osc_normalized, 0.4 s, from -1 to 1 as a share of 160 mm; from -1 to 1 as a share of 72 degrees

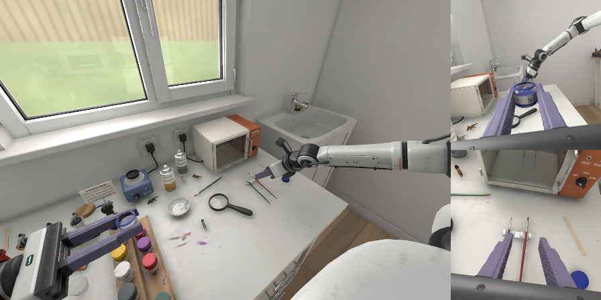R 504 -506 76, 64 0 -77, 0 -100 0, 48. L 430 -11 252, 0 -100 0, -100 0 0, 36. Base. Head -35 34. Camera 143 -51 580, 68 -47 -56, -57 -82 0

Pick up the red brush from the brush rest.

[-0.003, -0.005, -0.149, 0.000, 0.000, 0.000, 0.63, 0.000, 0.000, 0.000, 0.000, 0.000, 0.000, 1.00, 0.000, 0.000, 0.000, 0.000, 0.000]
